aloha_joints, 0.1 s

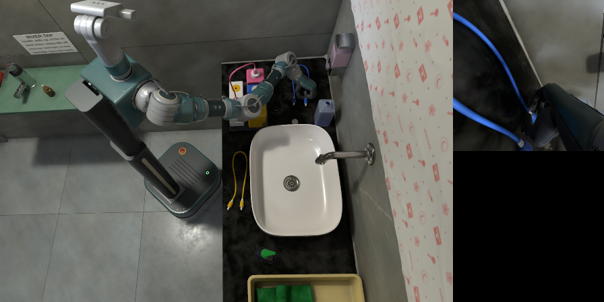R joints 51 26 -49 47 5 -89 58, 618 -395 0, -40 -31 -86, 61 -79 0, 0, tips 17 36 106, 19 56 108, 6 43 74, -10 40 66, -22 39 59. Torso joints 687. Base. Camera -133 -755 1348, 22 32 -92, 67 -73 -10
[0.884, 0.461, -0.850, 0.824, 0.086, -1.550, 1.012, 0.00, 0.017, 0.036, 0.106, 0.019, 0.056, 0.108, 0.006, 0.043, 0.074, -0.010, 0.040, 0.066, -0.022, 0.039, 0.059, 0.687, 0.000, 0.000, 0.000]

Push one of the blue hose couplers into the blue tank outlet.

[0.883, 0.460, -0.851, 0.822, 0.087, -1.548, 1.011, 0.00, 0.018, 0.039, 0.104, 0.020, 0.052, 0.106, 0.006, 0.043, 0.073, -0.011, 0.040, 0.066, -0.021, 0.039, 0.059, 0.687, 0.000, 0.000, 0.000]
